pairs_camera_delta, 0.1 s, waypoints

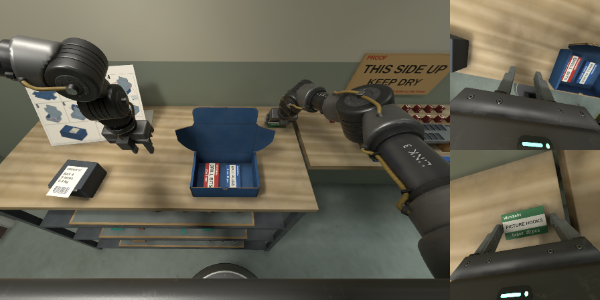R 250 -134 895, 0 16 99, 100 1 -1, 98. L -254 -2 579, 0 47 88, 100 0 -1, 39. Base. Head 0 52. Camera 640, 0 -62 -79

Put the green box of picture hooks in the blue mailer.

R: position x=+0 y=+0 z=+0 rotation rx=+0.1 ry=+0.4 rz=+0.4 grip=-3 | L: position x=+1 y=+0 z=+0 rotation rx=+0.0 ry=+0.1 rz=-0.1 | base forward=+0 left=+0 turn_left=+0.0 | head pan=-0.4 tilt=-0.1
